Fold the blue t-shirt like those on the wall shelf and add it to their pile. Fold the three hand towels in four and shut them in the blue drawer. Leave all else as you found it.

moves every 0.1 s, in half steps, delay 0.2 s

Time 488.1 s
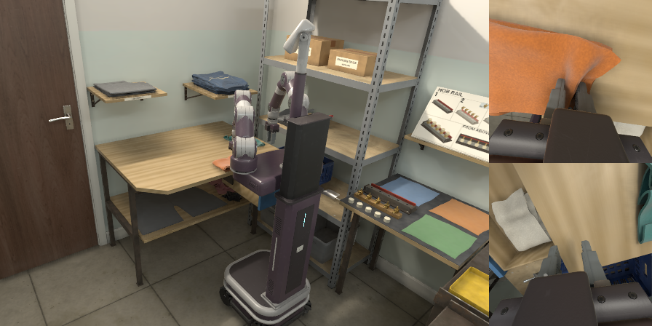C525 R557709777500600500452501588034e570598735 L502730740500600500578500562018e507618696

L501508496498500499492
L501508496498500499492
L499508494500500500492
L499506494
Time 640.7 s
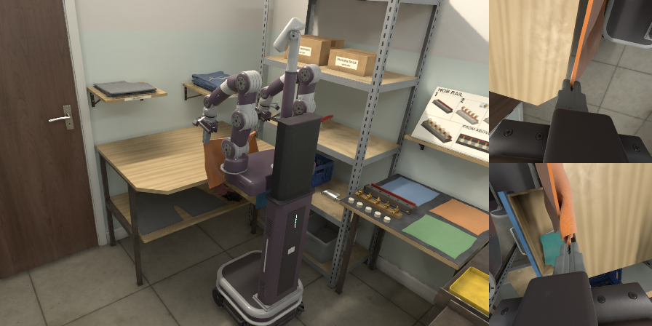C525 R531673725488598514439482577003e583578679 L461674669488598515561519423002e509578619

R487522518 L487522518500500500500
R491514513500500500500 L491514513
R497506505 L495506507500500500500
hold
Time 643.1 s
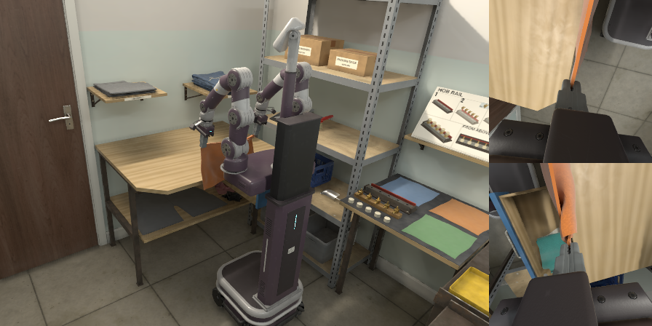C525 R529678728489598513439483577003e575577685 L458679672489598514561518423002e502577626

hold
hold
hold
hold
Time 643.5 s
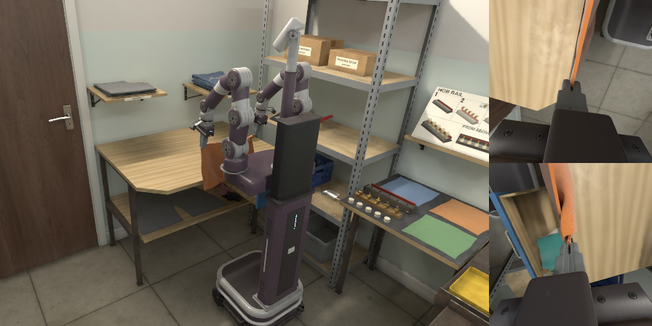C525 R529678728489598513439483577003e575577685 L458679672489598514561518423002e502577626

hold
hold
hold
hold
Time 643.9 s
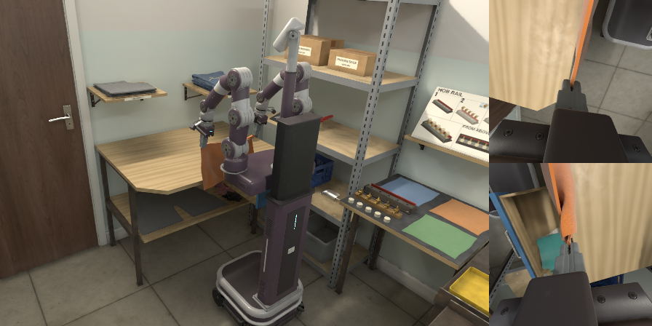C525 R529678728489598513439483577003e575577685 L458679672489598514561518423002e502577626

hold
hold
hold
hold
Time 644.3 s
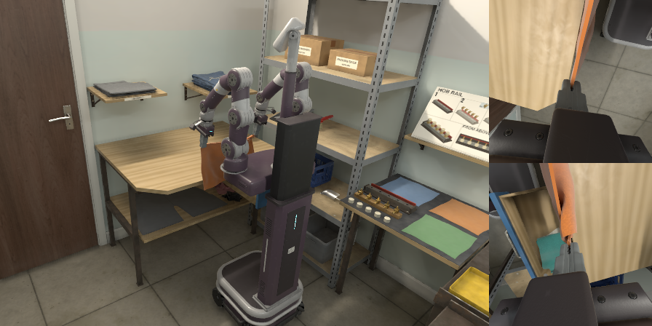C525 R529678728489598513439483577003e575577685 L458679672489598514561518423002e502577626

hold
hold
hold
hold
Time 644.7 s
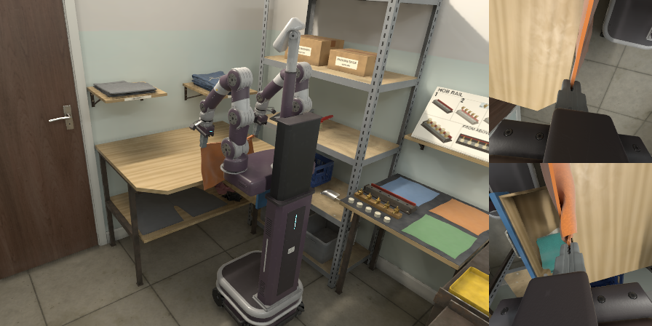C525 R529678728489598513439483577003e575577685 L458679672489598514561518423002e502577626

hold
hold
hold
hold
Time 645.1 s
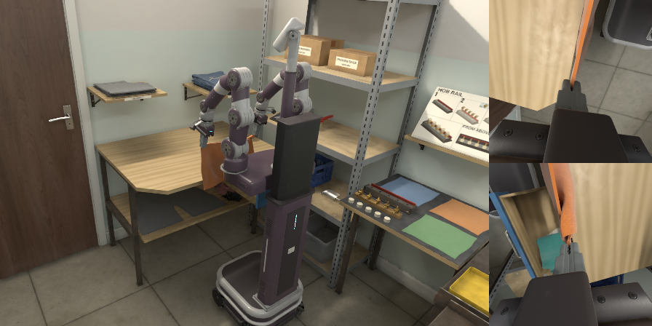C525 R529678728489598513439483577003e575577685 L458679672489598514561518423002e502577626

hold
hold
hold
hold
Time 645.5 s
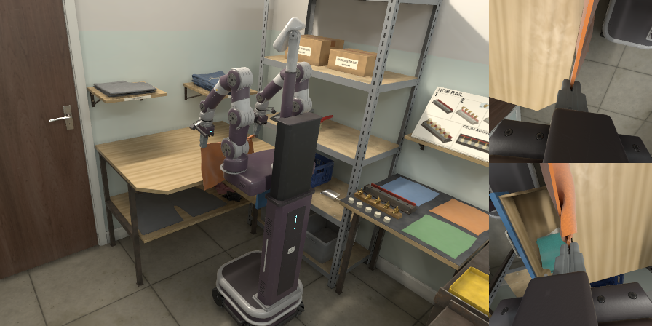C525 R529678728489598513439483577003e575577685 L458679672489598514561518423002e502577626

hold
hold
hold
hold
hold
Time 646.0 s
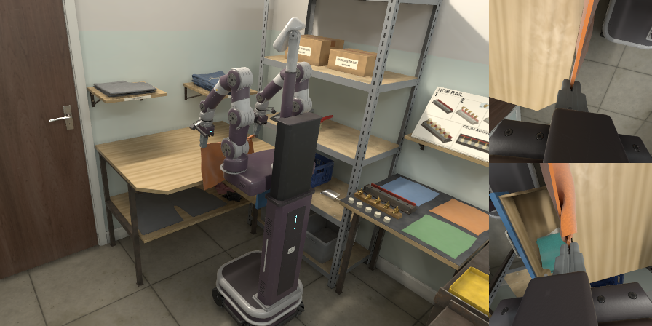C525 R529678728489598513439483577003e575577685 L458679672489598514561518423002e502577626

hold
R493502513501500498500e494512505 L492500511e494512505
R484504526 L481504523498500499500
R474506540 L467508536
R467508550498500499500 L460508543497500500500
R464514553 L457512546497500500500
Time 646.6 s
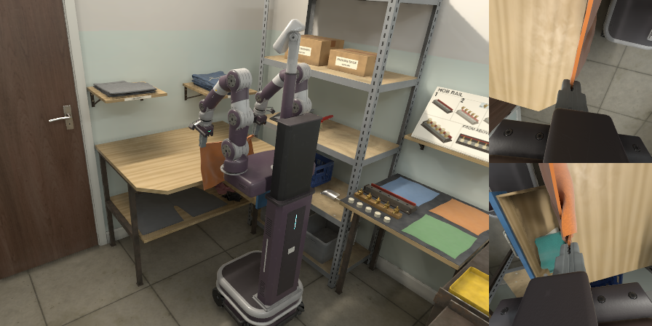C525 R527678732490599514439483577003e572579689 L456679675490599513561517423002e498579630

R466516552 L459516547
R468520548501500498500 L460520545500500500500
R468524548 L463524545500500500500
R466528547500500500500 L463526545500500500500
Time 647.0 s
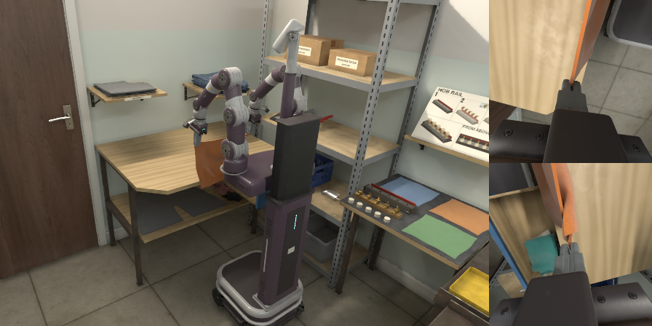C525 R519681742491599512439485577003e561581699 L447682685490599511561515422002e488581641

R467530546500500500500 L464530543
R467532546 L464532543500500500500
R469532544 L465532542
R467532543 L467532543
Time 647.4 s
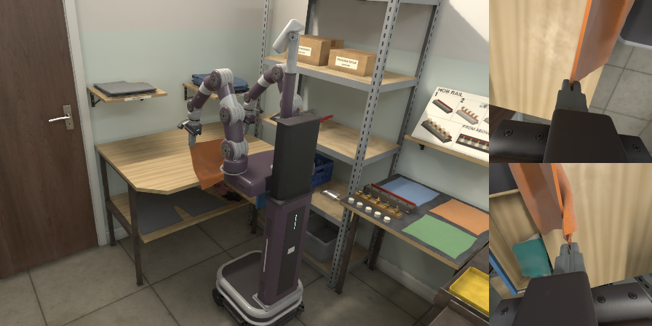C525 R512688752492599511438486578003e552586709 L439689695491599511562514422002e478586652

R467532543 L467532543
R467532546 L467530543
R467530546 L464528543
R465526546 L463526545
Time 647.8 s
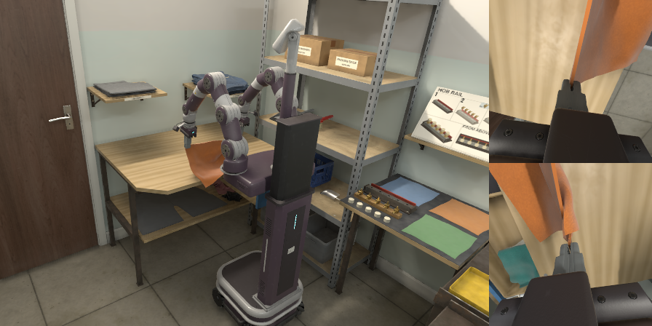C525 R504695762492599511438486578003e544593718 L431696704492599511562513422002e471592661

R465522546 L465522546
R465520546 L465520546
R467518546 L466518544
R473514537 L470514535
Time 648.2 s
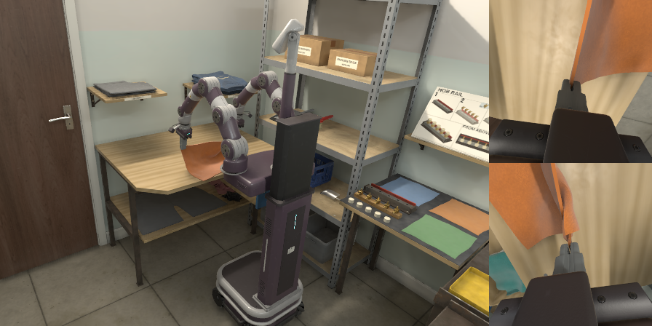C525 R496700771492599511439486578003e537601726 L424702714492599511562513422002e464601669

R481510526 L480508525
R492504511 L490502510
hold
hold
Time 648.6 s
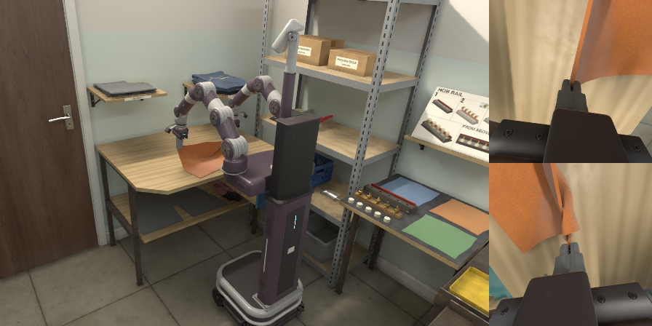C525 R491704779492599511439486578003e534606730 L418705721491599511562514422002e461606673

R503498500
hold
hold
R493498510502500501500 L493498507500500503500
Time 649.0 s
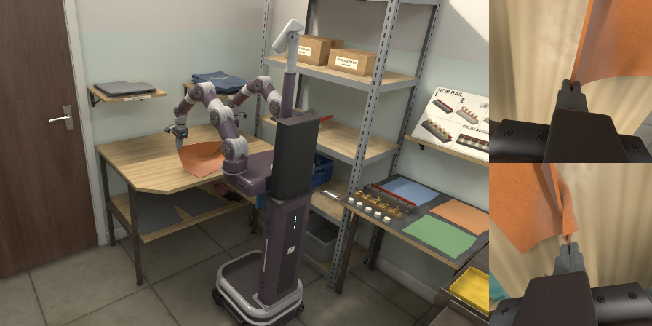C525 R491704779491599512439486578003e534606730 L418705721491599511562514422002e461606673

R486500520505500503500 L484500518504500505500
R477506528507500505500 L476506530507500505500
R473512535508500506500 L476512534508500506500
R475524531508500506500 L477522533508500506500
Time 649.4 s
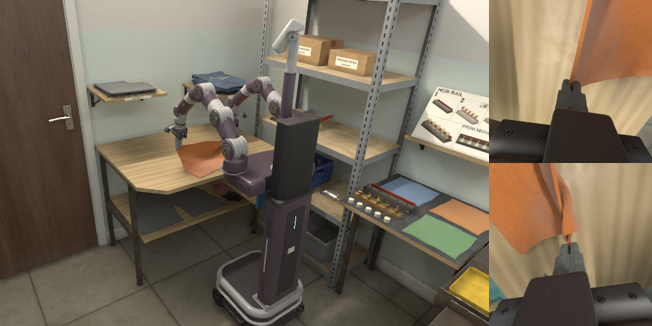C525 R489704781490599513439483577003e532608732 L416705724489599513561516423002e460608674

R480532525508500506510 L483532527507500505510
R484530516507500505505 L489530519505500503505
R487522511 L493524513504500505500
R495512507503500502507 L497512505
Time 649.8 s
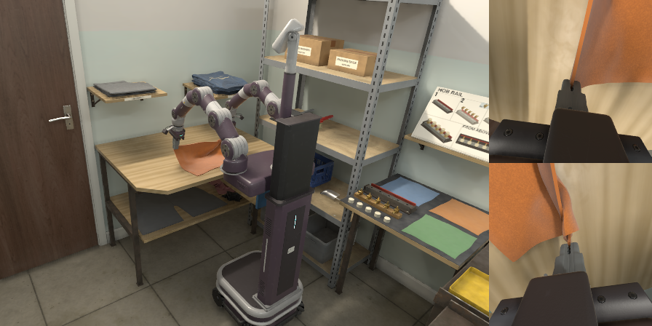C525 R483710788487598517439478577010e529614735 L411711730487598517561522424012e457614678

R500504503502500501515 L499504502502500501515
L500498500
R502498501 L498498499
hold
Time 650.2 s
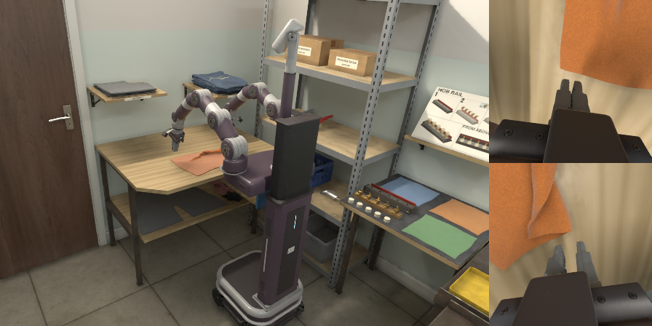C525 R482712789486597519440477576020e529616736 L410713732485597518560523424020e456616679

R501498498500500500508 L501498498500500500508
R501498498
R503496500500500500506 L501496498500500500505
R506490499 L501490496
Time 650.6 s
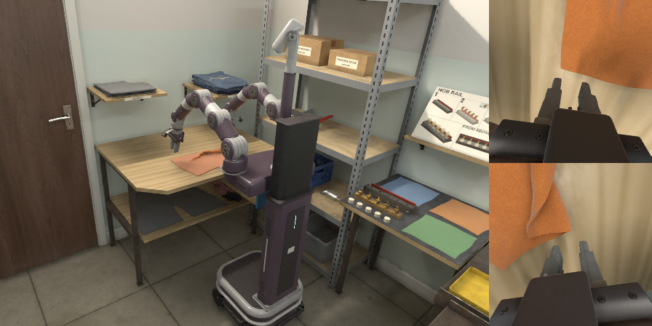C525 R482712789486597519440477576028e529616736 L410713732485597518560523424028e456616679

R508480496 L501480491
R513466489497498498500 L509466484497500498500
R519458484495498497500 L516458477495500497500
R528464478495496497500 L532464466495498497500
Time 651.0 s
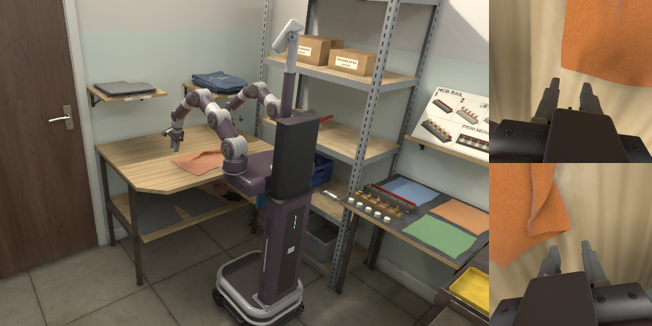C525 R483710789486597518439477576034e530614735 L410711731485597518560523424033e457613677

R535480468495494494500 L549478456495494494500
R540492462495494494500 L562490448495492494500
R542500459495492494500 L570498444495492494500
R543504457495492494500 L572500444495492494500
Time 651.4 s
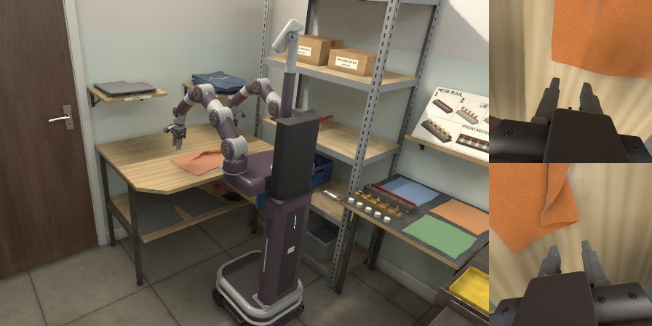C525 R489704784489598514436482575034e534607732 L417705723488598514563518425033e462605672

R543506457495492494500 L575502443493490493500
R542512459495492494500 L571512445493490493500
R541520460495490494500 L570522450495492494500
R541532460493490495500 L570532454495492494500
